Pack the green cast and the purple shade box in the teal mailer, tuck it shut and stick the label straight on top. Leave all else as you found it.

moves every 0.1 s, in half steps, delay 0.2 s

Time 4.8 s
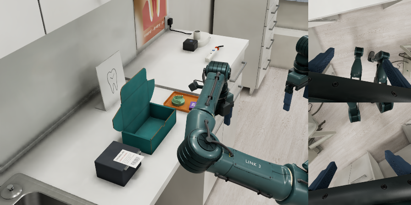C533 R623675513500600500421500439110e690635543 L545679478501600500579500562110e524636408

hold
B502500504
B506500514
B511500528
B516501542
B521501553
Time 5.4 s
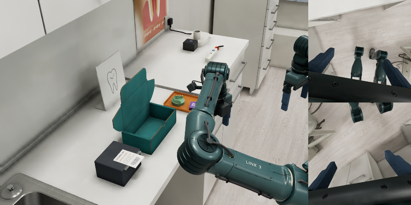C533 R620675513500600500423500436110e688635545 L543678477500600500577500564110e524636407

B525501562
B527501569
B529502573
B529502573
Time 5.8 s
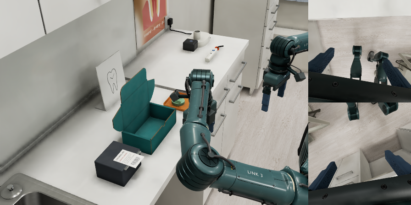C533 R600675515500600500435500424110e664635556 L530678466500600500565500576110e523636395

B528502571
B526501567
B523501560
B519501550
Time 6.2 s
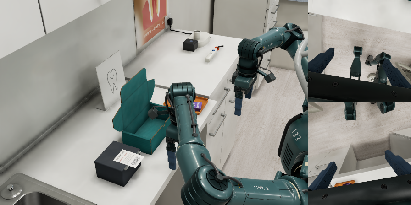C533 R573675511500600500453500412110e626635566 L516679448501600500547499588110e525636377

B515501539
B510500525
B505500512
hold
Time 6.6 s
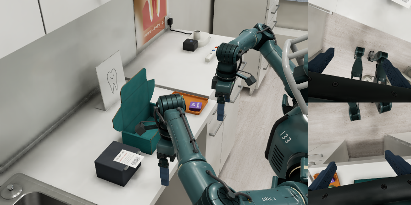C533 R557675505500600500466500406110e599635567 L509679435501600500534499594110e528636365

hold
hold
hold
R494506514501500502460 L491498509504506503460
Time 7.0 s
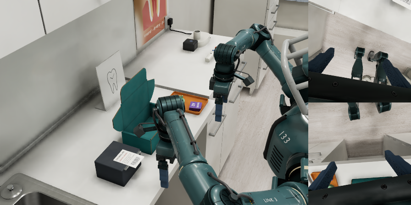C533 R556675505500600500467500406110e596635567 L509679434501600500533500594110e529636363

R486512534501502502460 L480496519507514505460
R473520563502504504462 L463494537513526509460
R463526586504504507500 L444490553521538514460
R459528597504506507500 L434488565525544519460
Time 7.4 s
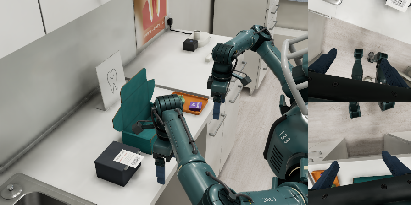C533 R554677510499600500466500406093e597636569 L506678437498600504540497592095e528636364

R457528600504506507500e538530526 L430486569528548520460e481514525
R457528600505506509500 L428484570528552520463e481514530
R457526602505506509500 L428484570528552520500e479520533
R457528602505506509500 L430484574530552520500e477526539
